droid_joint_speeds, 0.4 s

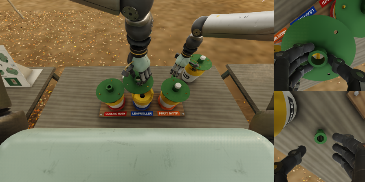R joints 112 38 -129 89 -65 17 -1, 585 -298 109, 1 0 -100, -76 65 0, 51, tips 0 -35 145, 23 34 147, 0 34 147, -23 34 146. L joints 128 12 -104 115 -69 31 68, 401 -7 267, 0 0 -100, 60 80 1, 33, tips 0 23 144, 23 -19 145, 0 -28 147, -23 -19 145. Torso joints 697. Base. Head 0 60. Camera 122 -2 626, 50 0 -87, 0 -100 0

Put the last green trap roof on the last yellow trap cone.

[0.00, 0.00, 0.00, 0.00, 0.00, 0.00, 0.00, 0.59, 0.000, 0.000, 0.000, 0.000, 0.000, 0.000, 0.000, 0.000, 0.000, 0.000, 0.000, 0.000, -0.14, -0.21, 0.02, 0.01, 0.06, -0.17, 0.45, 0.85, 0.000, 0.000, 0.000, 0.000, 0.000, 0.000, 0.000, 0.000, 0.000, 0.000, 0.000, 0.000, 0.000, 0.000, 0.000, 0.000, 0.00, 0.00]
